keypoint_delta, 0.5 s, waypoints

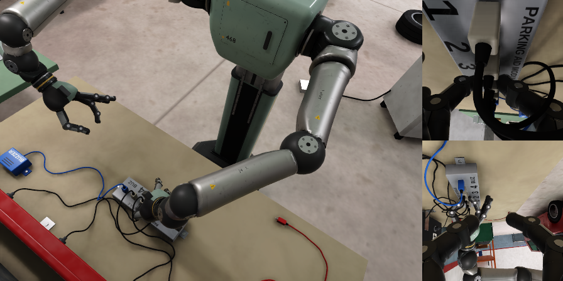R -292 658 498, 64 71 -28, 45 -5 89, 29, tips 0 -24 145, 23 102 129, 0 22 146, -23 103 129. L -115 795 309, -43 82 39, -63 4 -77, 7, tips 0 12 143, 23 -78 145, 0 -13 146, -23 -79 145. Base. Camera 853, 10 81 58, 99 -12 0

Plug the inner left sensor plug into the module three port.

R500500500498501497502500505t500500500i500500500m500500500r500500500 L501500499481499482516497524t500514502i500475484m500486500r500476484 B500500500
